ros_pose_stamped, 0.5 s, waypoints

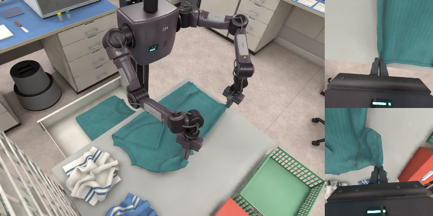R 661 -209 916, 28 -28 -92, 91 37 17, 3. L 541 252 853, 1 -1 -100, -99 -17 -1, 3. Base. Camera 886 -595 1816, -45 41 -79, 60 80 7
right_pose: {position: {x: 0.6605, y: -0.2091, z: 0.9156}, orientation: {x: 0.560, y: 0.803, z: -0.037, w: 0.201}}
right_gripper: {position: 0.0032}
left_pose: {position: {x: 0.5414, y: 0.2524, z: 0.8527}, orientation: {x: -0.766, y: 0.643, z: -0.005, w: 0.000}}
left_gripper: {position: 0.0031}
base: {forward: 0.0000, left: 0.0000, turn_left: 0.000}

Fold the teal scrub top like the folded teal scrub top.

right_pose: {position: {x: 0.5987, y: -0.2157, z: 0.9424}, orientation: {x: 0.628, y: 0.746, z: -0.013, w: 0.220}}
right_gripper: {position: 0.0000}
left_pose: {position: {x: 0.5145, y: 0.2498, z: 0.8635}, orientation: {x: -0.761, y: 0.647, z: -0.037, w: 0.034}}
left_gripper: {position: 0.0058}
